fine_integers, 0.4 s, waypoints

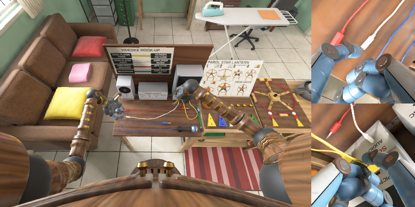R 646 -201 156, 37 -3 -93, 93 -1 37, 0, tips 0 22 147, 9 1 178, 0 -24 103, -13 1 179. L 552 259 55, -3 -45 -89, -7 -89 45, 0, tips 0 -22 144, 17 0 179, 0 24 103, -17 0 179. Base. Head 0 60. Camera 103 0 1008, 49 0 -87, 0 -100 0
64591,-20083,15589,20261,19854,3525,0,0,2209,14656,930,131,17840,1,-2422,10326,-1255,127,17918,55158,25942,5452,26695,-979,-194,0,0,-2213,14434,1727,-34,17906,0,2427,10327,-1732,-1,17907,0,0,0,3,10505

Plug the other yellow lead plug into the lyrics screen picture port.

65603,-21288,15617,20626,19952,4245,0,0,2816,13802,365,178,17543,1,-2511,11105,-773,181,17719,55122,25902,5489,26693,-981,-190,0,0,-2809,13798,1713,-56,17897,0,2551,11126,-1749,-42,17873,11,-2,1,30,10505
